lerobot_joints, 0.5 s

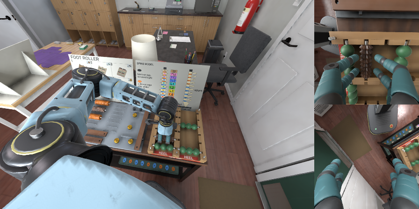R joints 122 84 -91 132 113 -110 -29, 316 -302 314, 0 0 -100, 16 99 0, 112, tips 19 -66 131, 19 66 131, -19 66 131, -19 -66 131. L joints 77 52 -98 127 -107 80 101, 353 151 67, 0 0 -100, 91 41 0, 33, tips 19 25 131, 19 -25 131, -19 -25 131, -19 24 132. Torso joints 665. Base. Head 33 49. Camera 118 42 602, 55 36 -75, 55 -84 0
{"right_j1.pos": 121.7, "right_j2.pos": 84.3, "right_j3.pos": -91.4, "right_j4.pos": 131.7, "right_j5.pos": 113.3, "right_j6.pos": -109.7, "right_j7.pos": -29.4, "right_grip.pos": 100, "right_thumb_x.pos": 18.6, "right_thumb_y.pos": -65.8, "right_thumb_z.pos": 131.2, "right_index_x.pos": 18.6, "right_index_y.pos": 65.7, "right_index_z.pos": 131.2, "right_middle_x.pos": -18.6, "right_middle_y.pos": 65.7, "right_middle_z.pos": 131.2, "right_ring_x.pos": -18.6, "right_ring_y.pos": -65.7, "right_ring_z.pos": 131.2, "left_j1.pos": 77.2, "left_j2.pos": 52.1, "left_j3.pos": -98.0, "left_j4.pos": 126.5, "left_j5.pos": -107.3, "left_j6.pos": 80.5, "left_j7.pos": 100.6, "left_grip.pos": 30, "left_thumb_x.pos": 18.6, "left_thumb_y.pos": 24.7, "left_thumb_z.pos": 130.6, "left_index_x.pos": 18.6, "left_index_y.pos": -24.9, "left_index_z.pos": 130.7, "left_middle_x.pos": -18.6, "left_middle_y.pos": -25.4, "left_middle_z.pos": 131.2, "left_ring_x.pos": -18.6, "left_ring_y.pos": 24.4, "left_ring_z.pos": 131.6, "t1.pos": 664.9, "forward.pos": 0.0, "left.pos": 0.0, "turn_left.pos": 0.0, "pan.pos": 33.2, "tilt.pos": 48.7}

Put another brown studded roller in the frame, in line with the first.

{"right_j1.pos": 121.8, "right_j2.pos": 84.3, "right_j3.pos": -91.4, "right_j4.pos": 131.7, "right_j5.pos": 113.3, "right_j6.pos": -109.7, "right_j7.pos": -29.4, "right_grip.pos": 100, "right_thumb_x.pos": 18.6, "right_thumb_y.pos": -65.8, "right_thumb_z.pos": 131.2, "right_index_x.pos": 18.6, "right_index_y.pos": 65.7, "right_index_z.pos": 131.2, "right_middle_x.pos": -18.6, "right_middle_y.pos": 65.7, "right_middle_z.pos": 131.2, "right_ring_x.pos": -18.6, "right_ring_y.pos": -65.7, "right_ring_z.pos": 131.2, "left_j1.pos": 80.3, "left_j2.pos": 76.6, "left_j3.pos": -95.2, "left_j4.pos": 135.0, "left_j5.pos": -102.0, "left_j6.pos": 81.5, "left_j7.pos": 83.5, "left_grip.pos": 31, "left_thumb_x.pos": 18.6, "left_thumb_y.pos": 25.0, "left_thumb_z.pos": 130.6, "left_index_x.pos": 18.6, "left_index_y.pos": -25.9, "left_index_z.pos": 130.7, "left_middle_x.pos": -18.6, "left_middle_y.pos": -25.8, "left_middle_z.pos": 131.1, "left_ring_x.pos": -18.6, "left_ring_y.pos": 26.1, "left_ring_z.pos": 131.6, "t1.pos": 664.7, "forward.pos": 0.1, "left.pos": -0.2, "turn_left.pos": 0.0, "pan.pos": 33.2, "tilt.pos": 48.7}
